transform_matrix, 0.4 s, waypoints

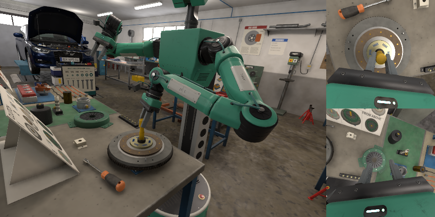R 508 -248 394, 49 0 -87, 50 -82 28, 45. L 443 183 153, 31 -6 -95, -18 -98 1, 24. Base. Camera 765 729 445, -58 -74 -33, -80 59 9
right matrix: 0.714 0.496 0.494 0.508 0.569 -0.822 0.002 -0.248 0.406 0.280 -0.870 0.394; gripper: 0.045
left matrix: 0.933 -0.182 0.311 0.443 -0.171 -0.983 -0.063 0.183 0.317 0.006 -0.948 0.153; gripper: 0.024
base: 0.000 0.000 0.000

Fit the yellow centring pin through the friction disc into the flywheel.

right matrix: 0.714 0.496 0.494 0.508 0.570 -0.822 0.001 -0.248 0.406 0.281 -0.870 0.394
left matrix: 0.933 -0.183 0.309 0.443 -0.171 -0.983 -0.066 0.183 0.316 0.009 -0.949 0.133; gripper: 0.000
